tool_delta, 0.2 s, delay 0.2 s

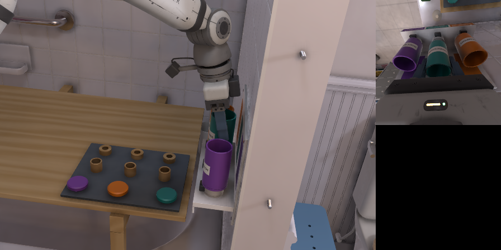R 109 442 758, 24 97 -3, 11 0 99, 53. Base. Camera 735, 4 50 86, 100 -7 0

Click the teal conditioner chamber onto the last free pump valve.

R504502508500500500490 B500500500
